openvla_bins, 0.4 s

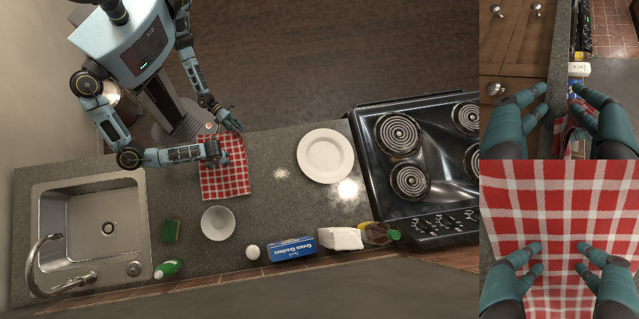R -102 11 1253, 1 22 98, 99 -15 2, 50, tips 19 -33 131, 19 33 131, -19 33 131, -19 -33 131. L -5 -145 1315, 73 68 -4, 8 -14 -99, 35, tips 18 26 131, 19 -26 131, -19 -25 131, -19 26 131. Camera 2153, -1 -21 -98

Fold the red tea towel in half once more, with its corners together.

128 128 128 128 128 128 117 127 128 128 128 128 128 128 128 128 128 128 128 106 132 128 128 128 126 81 128 128 128 128 128 128 128 128 128 128 128 128
